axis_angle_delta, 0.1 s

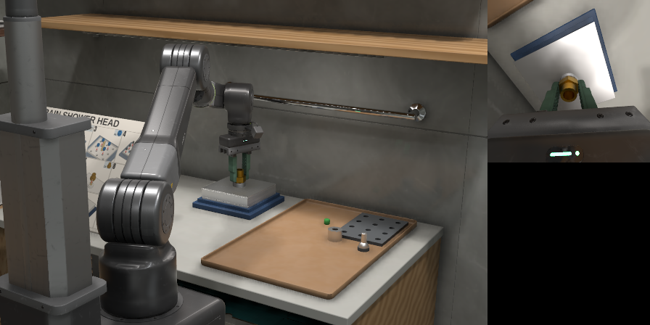R 747 227 84, 0 0 -100, -95 32 0, 32. Base. Camera -892 -849 677, 81 52 -27, 55 -84 1

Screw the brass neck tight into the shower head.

position: 0.0 0.0 -0.1; rotation: 0.00 0.00 -1.00 25.5; gripper: 0.0
base: 0.0 0.0 0.0
